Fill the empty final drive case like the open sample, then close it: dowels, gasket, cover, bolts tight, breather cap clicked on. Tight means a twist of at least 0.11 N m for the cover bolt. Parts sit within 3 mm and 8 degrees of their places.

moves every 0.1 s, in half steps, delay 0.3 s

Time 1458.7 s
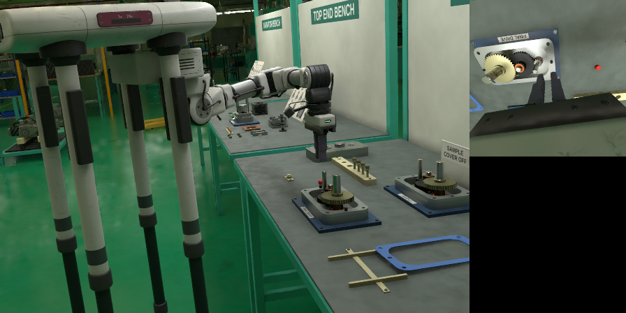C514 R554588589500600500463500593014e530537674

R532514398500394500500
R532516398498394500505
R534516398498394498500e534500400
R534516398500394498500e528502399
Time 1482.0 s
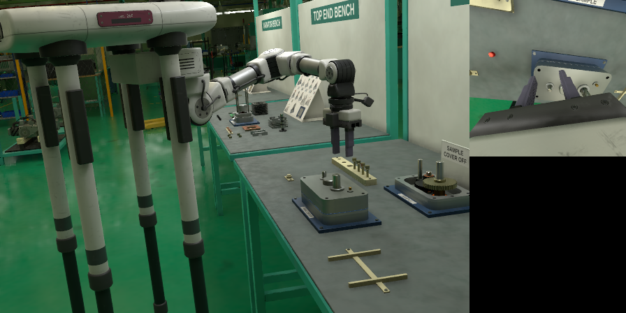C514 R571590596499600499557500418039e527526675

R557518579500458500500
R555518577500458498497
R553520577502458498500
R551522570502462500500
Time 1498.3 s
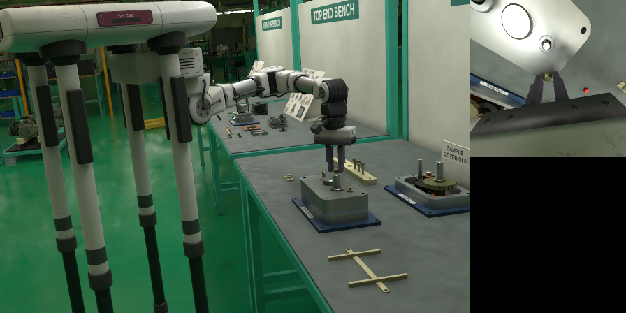C514 R564602596500600501406500535021e527540678

R500500500500382500500
R500500500500382502500
R500500500500384500500
R500500500500384500500
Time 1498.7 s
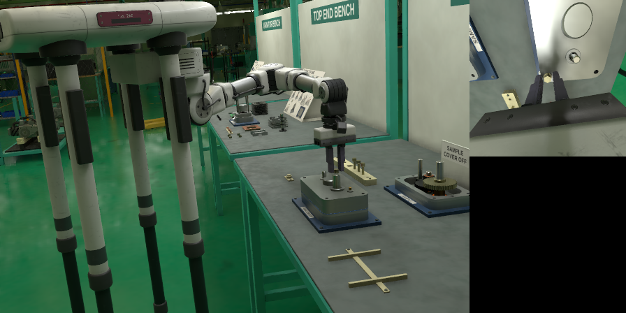C514 R564602596500600500413500450021e527537678

R500500500500384500500
R500500500500384500500
R500500500500384500500e498486498
R500500500500384500500
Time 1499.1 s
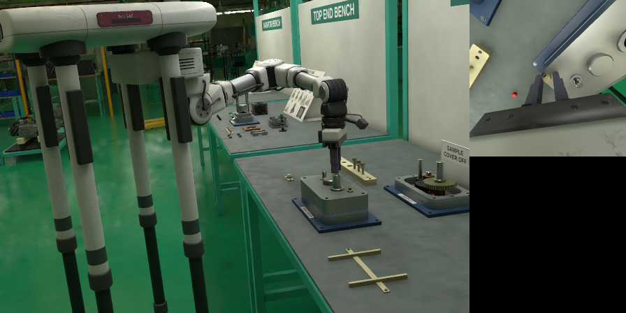C514 R564602596500600500471500404021e527534677

R500500500500384500500
R500500500500384500500
R500500500500382502500
R500500500500382502500
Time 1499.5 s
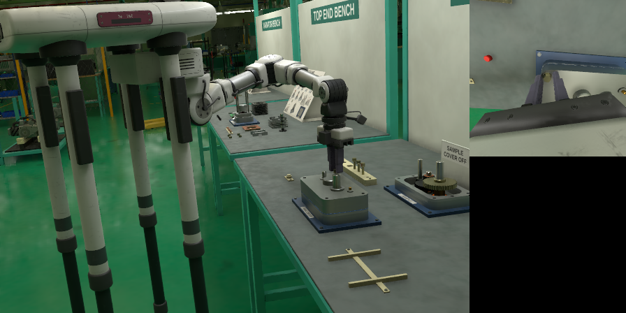C514 R564602596500600500564500423021e526530677

R500498500500392500479e497482495
R498500502500432500500
R500500502
hold
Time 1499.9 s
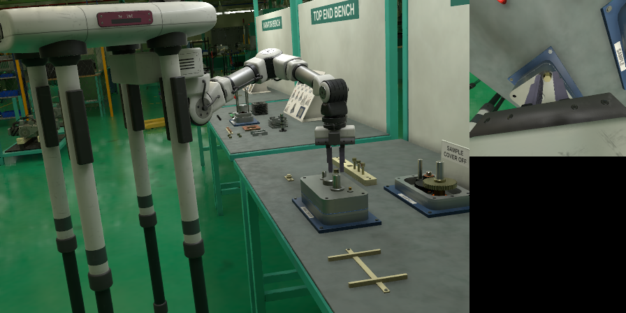C514 R564602596500600500599500488021e526526676

hold
hold
hold
hold
R500500500500548500500
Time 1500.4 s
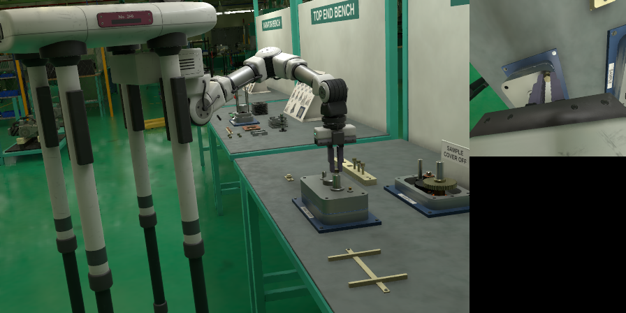C514 R564602596500600500600500508012e525525676

R500500500500596500500
R500500500500614500500
R500500500500616500500
R500500500500616498500
R500500500500616498500
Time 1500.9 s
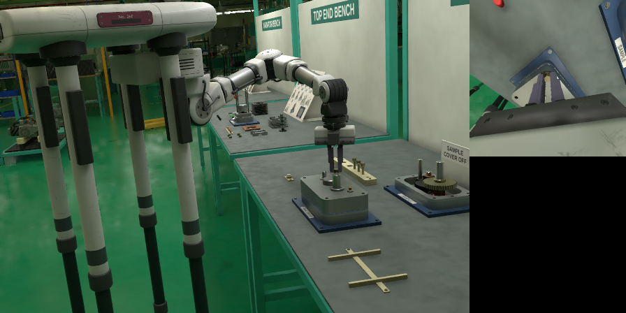C514 R564602596500600500588500453012e526528676

R500500498500618500500
R500500498500618500500e503526507
R500500498500616500500
R500500498500616500500
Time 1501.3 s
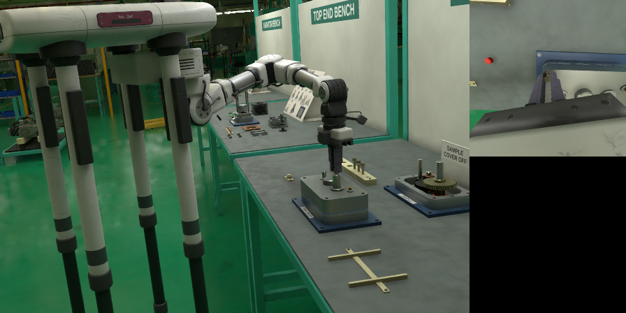C514 R564602596500600500532500405012e526531677

R500500498498616500500
R500500498498616500500
R500500498498618500500
R500500498500618500500
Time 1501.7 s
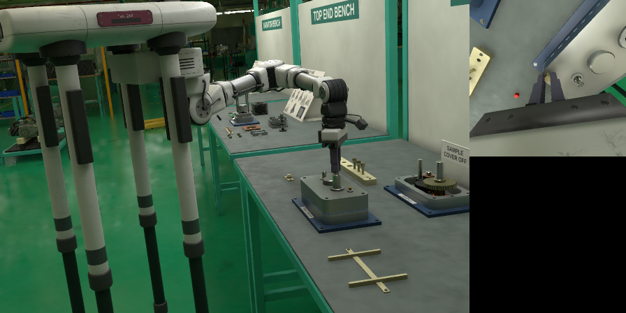C514 R564602596500600501439500421012e527536678

R500500498500616500500
R500500498498616500500e502522500
R500500498498616500500
R500500498500618500500
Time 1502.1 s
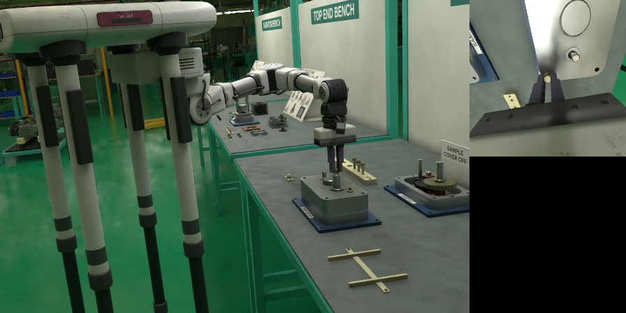C514 R564602596500600501400500496012e527538678

R498500498500618500500
R498500498500616500500
R498500498500616500500
R498500498500616500500
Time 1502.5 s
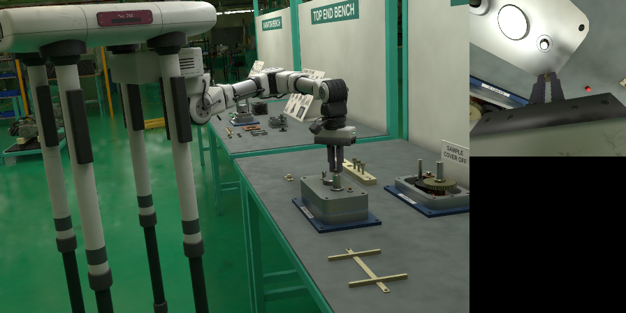C514 R564602596500600501426500567012e527541678

R498500498500618500500e502518498
R498500498500610500510
R498500498500568502509
R498500498500524502500
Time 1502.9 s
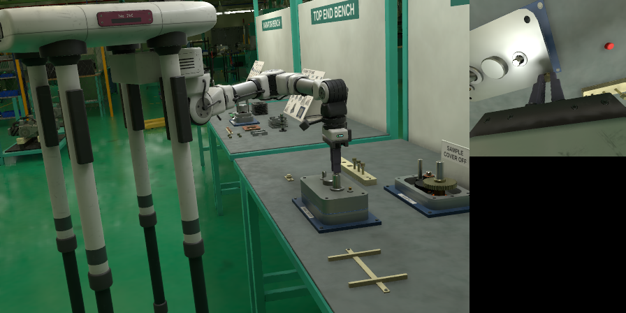C514 R564602596500600500503500600012e527543678

R498500498500504500500
hold
hold
R502500500500492500500
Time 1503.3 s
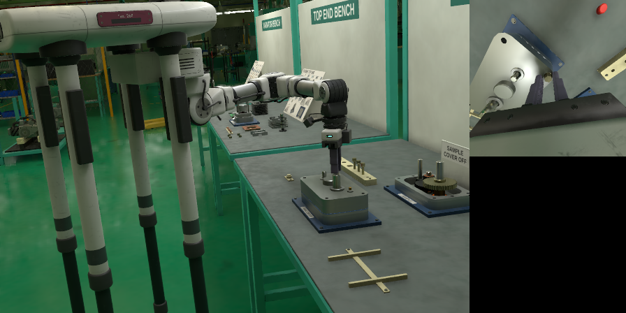C514 R564603596500600500543500590021e528545678

R502500500500452500500
R500500500500408500500
R500500500500386500500
R500500502500384500500
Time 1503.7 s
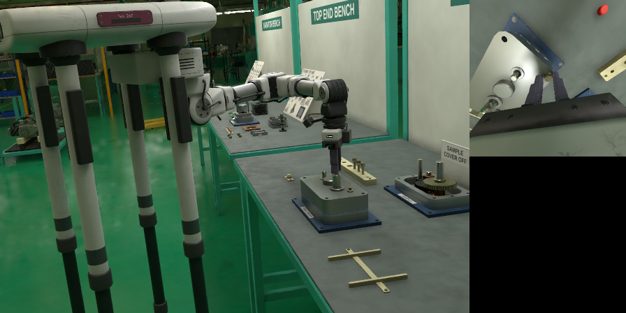C514 R564603596500600500537500593021e528545678

R500500500500384500500
R498500500500384500500
R500500500500384500500
R500500500498382500500
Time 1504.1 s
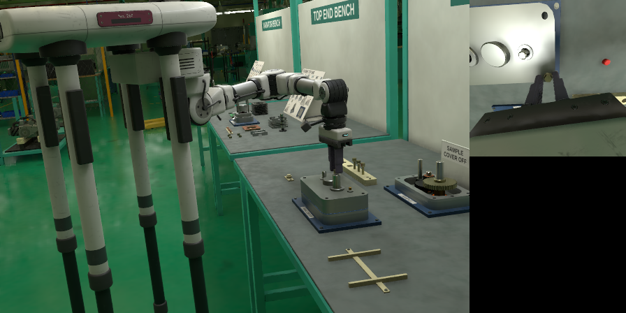C514 R564603596500600501447499585021e527542678

R500500500498382500500
R500500500500384500500e500494498
R500500500500384500500
R500500500500384500500
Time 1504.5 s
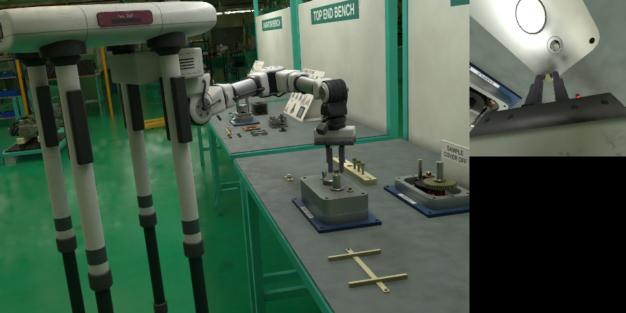C514 R564603596500600500401500513021e527539678

R500500502500384502500
R500500500500384500500
R500500500500384500500
R500500500500384500500
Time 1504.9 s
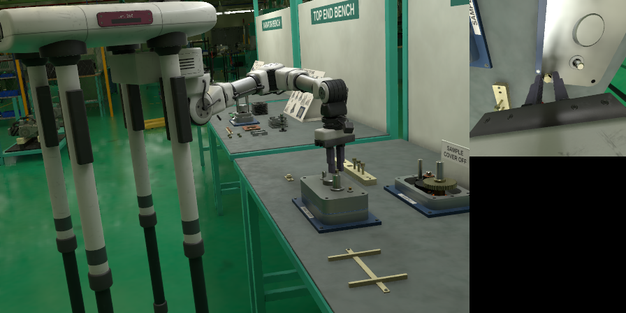C514 R564603596500600500426500433021e527537678

R500500500500382500500
R500500500500382500500
R500500500500384500500e498488498
R500498500500384500500
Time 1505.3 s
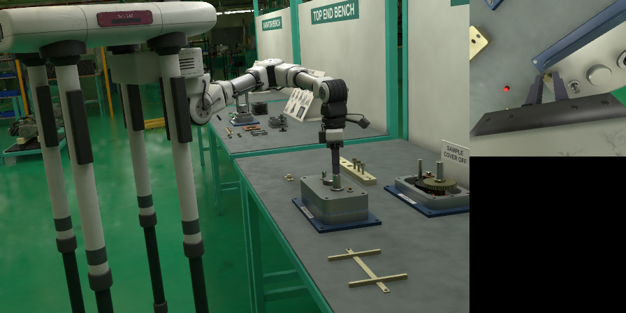C514 R564603596500600500504500400021e526533677

R500500500500384500500
R500500500500384500500
R500500500500384500500
R500500500500392502479
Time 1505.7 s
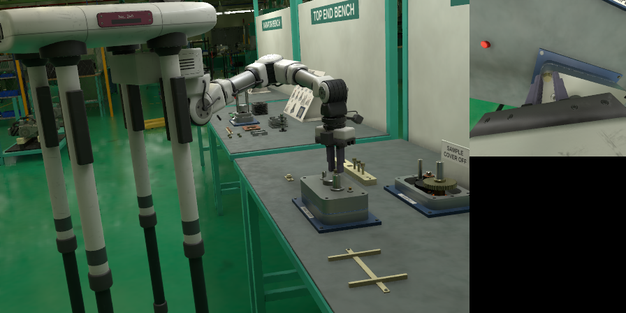C514 R564602596500600500579500439021e526529677

R500500500500432500500
R500500500500474500500
hold
R500500500
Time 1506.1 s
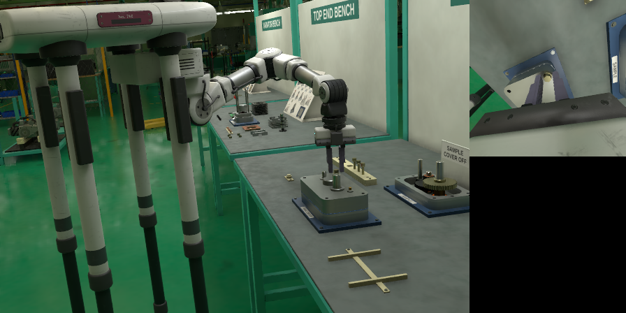C514 R564603596500600500600500506021e526525675

hold
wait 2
R500500500500548500500
R500500500500598500500e503524509
R500500500500616500500
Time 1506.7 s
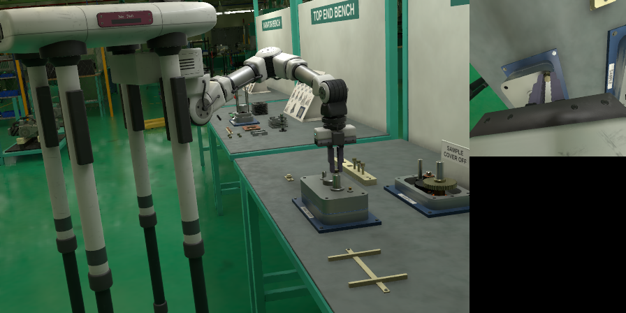C514 R564602596500600500600500508012e526525675

R500500500500616500500
R500500500500616500500
R500500498500616500500
R500500498500616500500
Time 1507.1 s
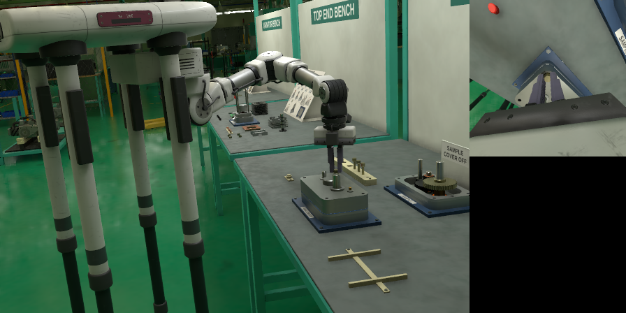C514 R564603596500600500583500444012e526529677

R500500498500616500500e503526505
R500500498498618500500
R500500498498618500500
R500500498498616500500
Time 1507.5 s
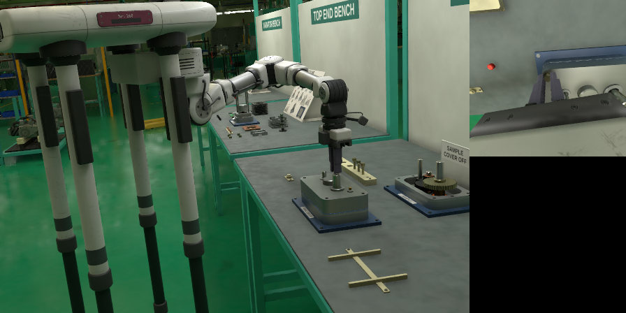C514 R564603596500600501510501401012e527534677

R500500498498616500500
R500500498500618500500
R498500498500618500500
R499500496498616500500
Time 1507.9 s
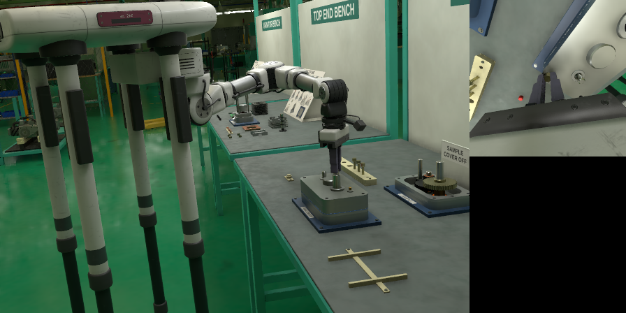C514 R564603596500600500439500421012e527537678

R498500498498616500500
R498500498498616500500e499520504
R498500498500618500500
R498500498500618500500
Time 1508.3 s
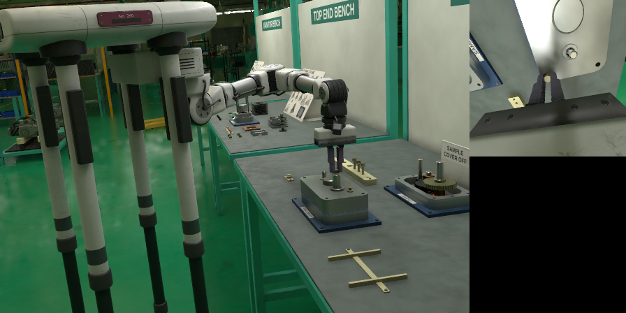C514 R564603596500600501400500507012e527540678

R498500498500616500500
R498500498500616500500
R498500498500618500500
R498500498500618500500
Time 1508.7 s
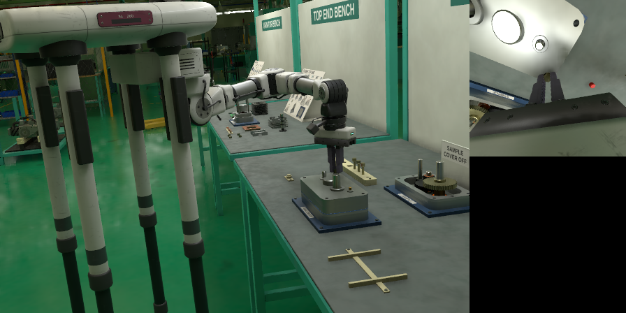C514 R564603596500600500433500574012e527542678

R498500498500608500510e502514498
R498500498500568500509
hold
R498500500500504500500
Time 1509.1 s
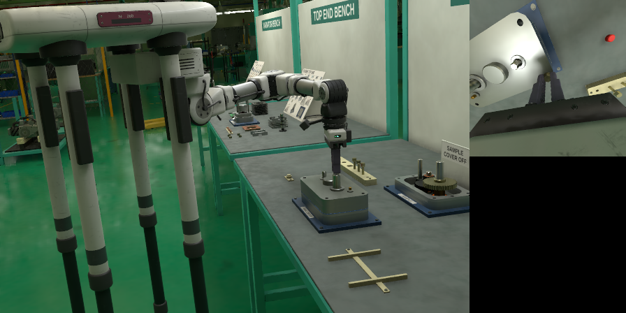C514 R564603596500600500514500599012e527544679

hold
R500500500
R500500500500492500500
R500500500500452500500
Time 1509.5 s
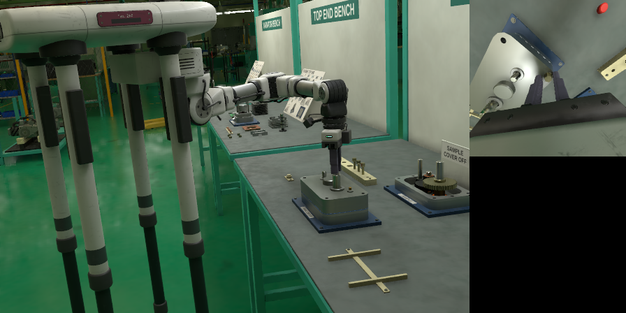C514 R564603596500600500543500590021e527545678

R500500500500408500500
R500500500500388502500
R500500500500384502500
R500500500500382500500
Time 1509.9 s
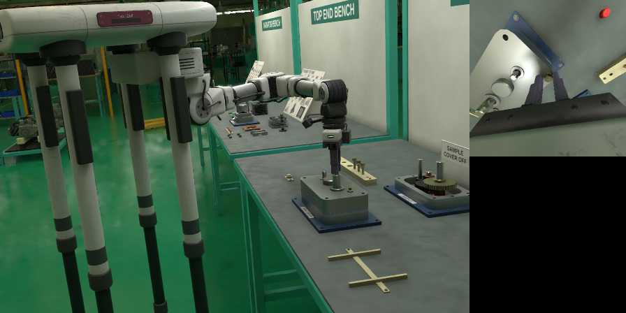C514 R564603596500600500520500598021e527544678

R500500500500382500500
R500500500500384500500
R500500500500384500500e500494498
R500500500500384500500
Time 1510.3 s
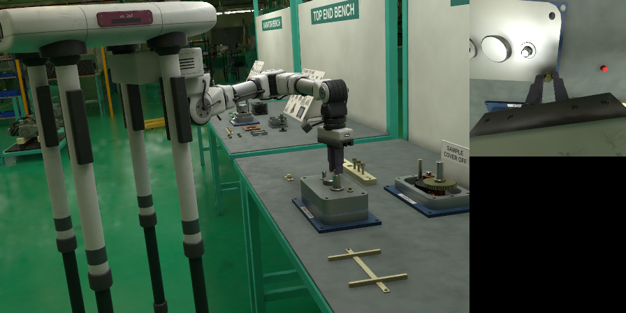C514 R564603596500600500438500578021e527541678

R500500500500384500500
R500500500500384500500
R500500500500384500500
R500500500500382500500
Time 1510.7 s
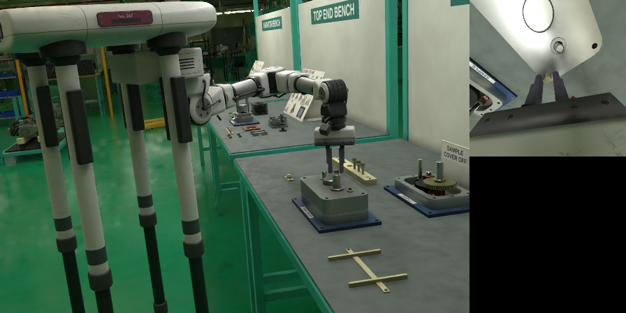C514 R564603596500600500401500514021e527540678

R500500500500382500500
R500500500500384500500e498492502
R500500500500384500500
R500500500500384500500
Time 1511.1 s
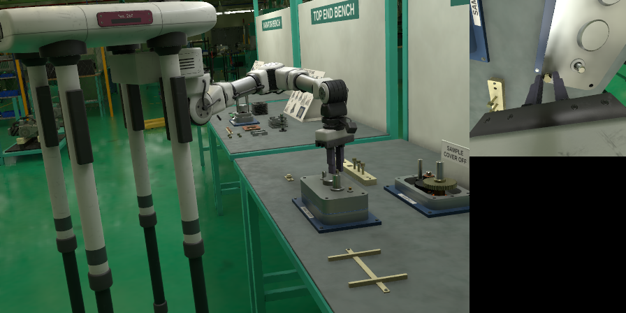C514 R564603596500600500426500433021e527537678

R500500500500384500500
R500500500500384500500
R500500500500384500500
R500500500500384500500
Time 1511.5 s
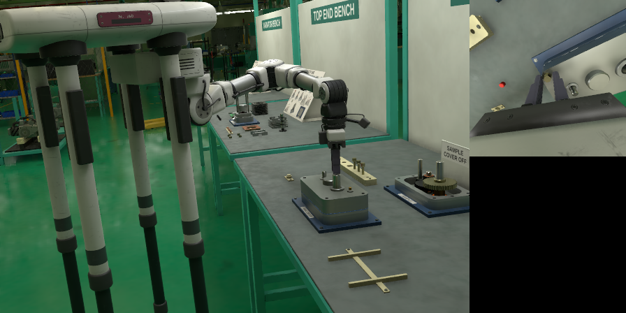C514 R564603596500600500504500400021e527534677

R500500500500384500500
R500500500500382500500e499484496
R500500500500390500479
R500500500500432500500
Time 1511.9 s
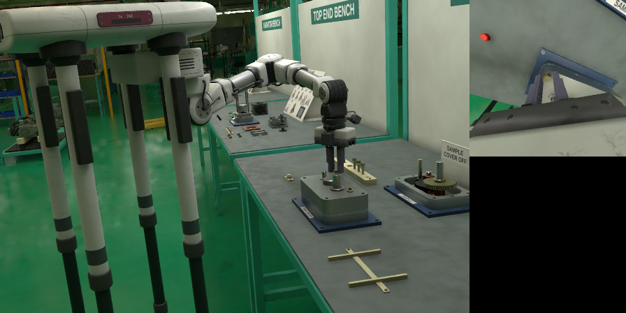C514 R564603596500600500579500438021e526530677

R500498500500476500500
hold
hold
hold
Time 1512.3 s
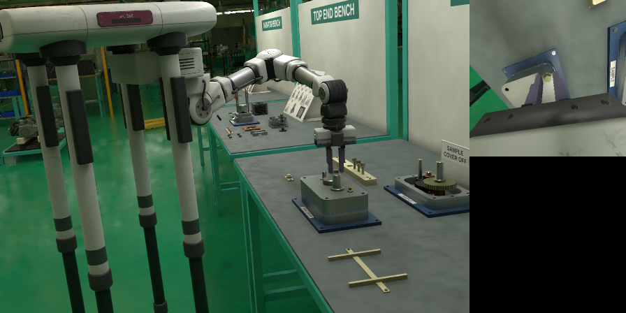C514 R564603596500600500600500506016e526526676

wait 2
R498500500500548500500
R498500500500596500500
R500500500500614500500
R500500500500616500500
R500500500500616500500
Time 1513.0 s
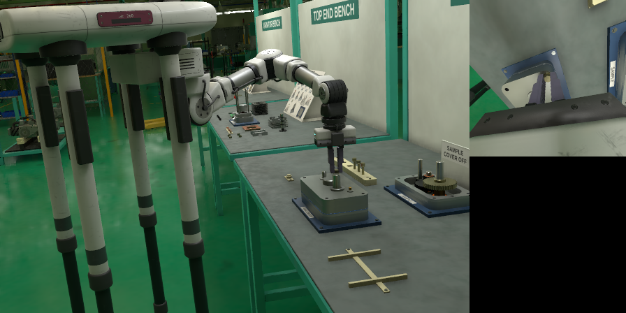C514 R564603596500600500599500484012e526528676

R500500500500616500500e503526505
R500500500500614500500
R500500500500614500500
R500500500500616500500
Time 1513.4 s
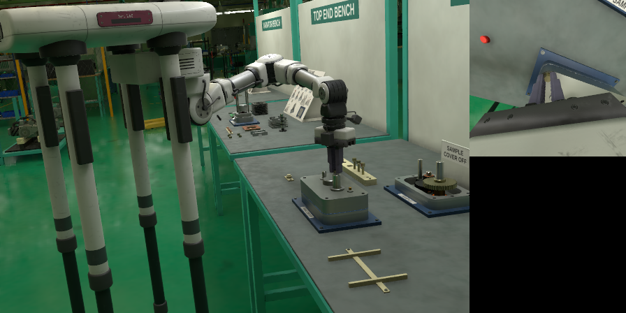C514 R564603596500600500552500415012e526532677

R500500498500616500500
R500500498500616500500
R500500498500616500500
R500500498498616500500e502522500
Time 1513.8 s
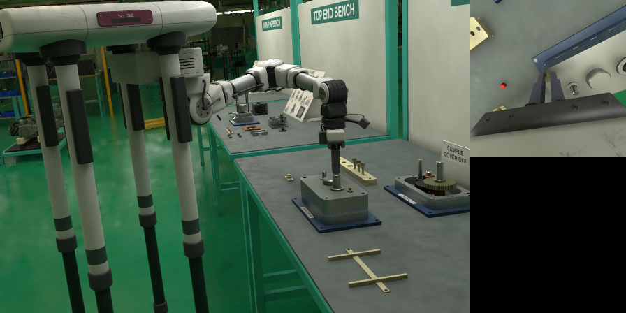C514 R564603596500600500469500405012e527536678

R500500498498614500500
R500500498498614500500
R500500498500616500500
R500500498500616500500
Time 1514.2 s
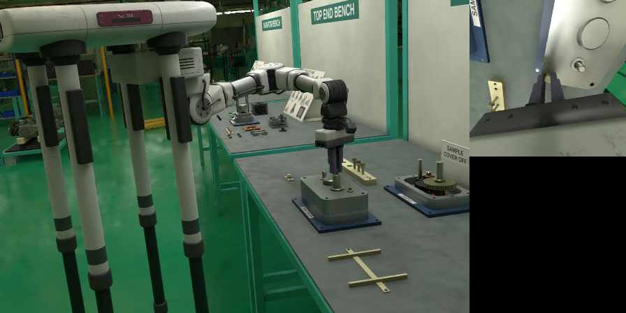C514 R564603596500600501412500452012e527538678

R501500496500616500500
R499500496500616500500
R498500498498616500500
R498500498498616500500e500518502
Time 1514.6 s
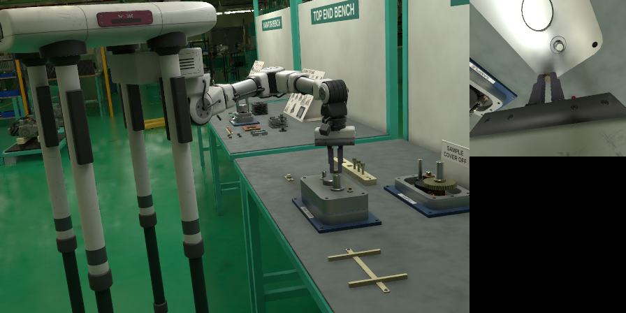C514 R564603596500600501406500535012e527541678

R498500498500616500500
R498500498500616500500
R498500498500608500500
R498500498500568500500
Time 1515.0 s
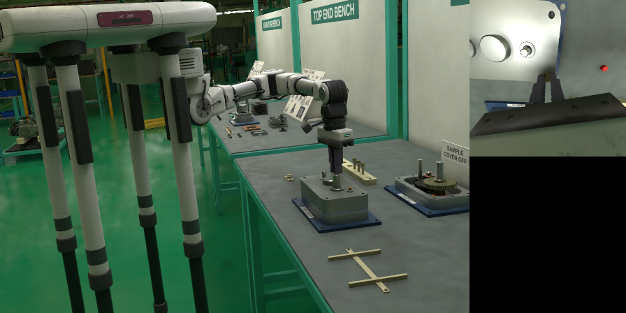C514 R564603596500600500477500597012e527544678

R500500498500526500500
hold
hold
R500500498498500500510
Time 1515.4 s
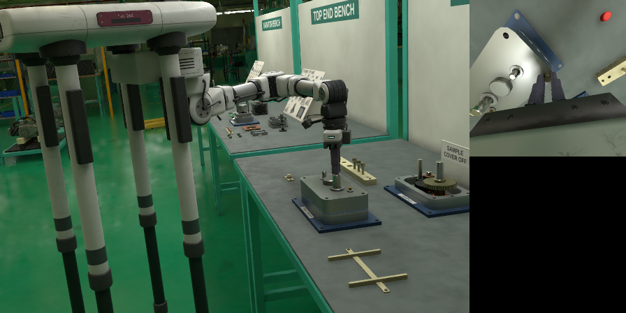C514 R564603596500600500537500593013e527544678

R500500498498500500509
hold
R500500498500500500500
hold
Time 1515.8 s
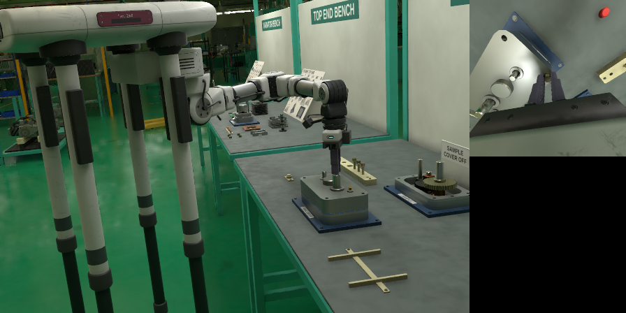C514 R564603596500600500538500593013e527544678

hold
hold
hold
hold
R500474502500496500500
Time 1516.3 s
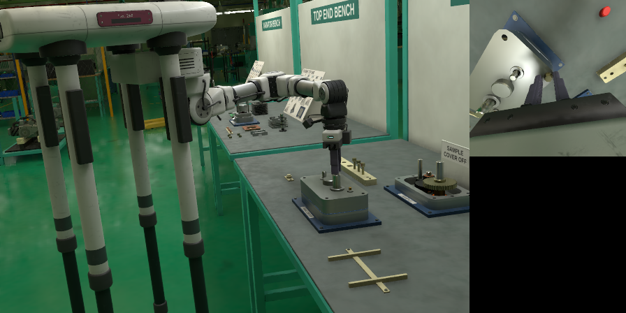C514 R564603596500600500538500593022e527544678

R505452507500488500500
R516452523500458500500
R529466540500426500500
R536484549500410502500
R538500551500404502503
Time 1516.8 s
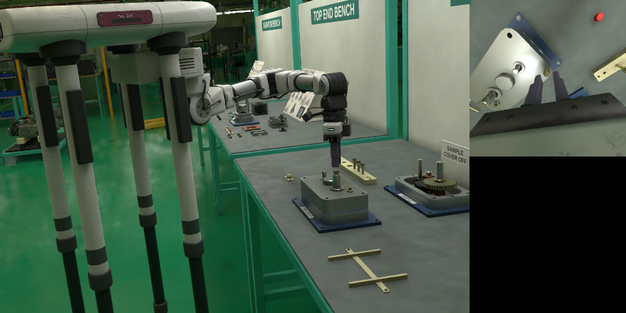C514 R565596598500600500524500597022e526540679

R537508553500402500500e480500519
R537508553500404498500
R537506553500404500500
R538506551500404500500
